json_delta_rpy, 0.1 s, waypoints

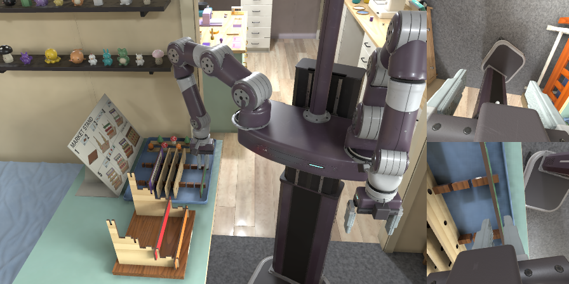R 20 -423 80, 1 1 -100, -43 90 0, 20. L 268 252 313, 0 0 -100, 43 -90 0, 94. Base. Camera 999 246 1054, -69 -43 -59, -51 86 -4

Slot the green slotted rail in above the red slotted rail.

{"right": {"position": {"x": -0.1, "y": -0.4, "z": -42.5}, "rotation": {"roll": -0.1, "pitch": 0.1, "yaw": 0.0}}, "left": {"position": {"x": 0.2, "y": -0.4, "z": 0.0}, "rotation": {"roll": -0.2, "pitch": 0.1, "yaw": -0.2}}}
